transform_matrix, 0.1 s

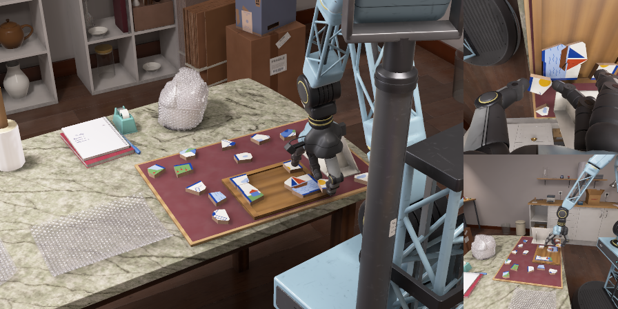R 466 -161 820, 0 -12 -99, 98 -21 3, 44, tips 0 -35 176, 30 106 170, 0 32 178, -30 106 170. Base. Camera -690 913 1878, 70 -48 -53, -57 -82 -2
matrix: 0.214 0.977 0.003 0.466 0.970 -0.212 -0.122 -0.161 -0.118 0.029 -0.993 0.820; gripper: 0.044; thumb: 0.000 -0.035 0.176; index: 0.030 0.106 0.170; middle: 0.000 0.032 0.178; ring: -0.030 0.106 0.170
base: 0.000 0.000 0.000

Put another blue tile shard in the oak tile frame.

matrix: 0.400 0.916 -0.019 0.472 0.909 -0.399 -0.117 -0.137 -0.115 0.029 -0.993 0.820; gripper: 0.029; thumb: 0.000 -0.031 0.175; middle: 0.000 0.025 0.176; ring: -0.030 0.106 0.171
